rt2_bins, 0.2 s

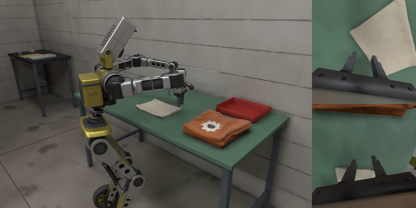R 485 -99 919, 0 1 -100, -80 -60 -1, 40. L 535 112 919, -1 0 -100, -91 42 1, 40. Base. Camera -241 -1408 1506, 36 86 -36, 92 -40 -2

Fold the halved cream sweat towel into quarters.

0 121 135 123 131 126 154 161 130 123 122 130 131 113 162 128 128 128
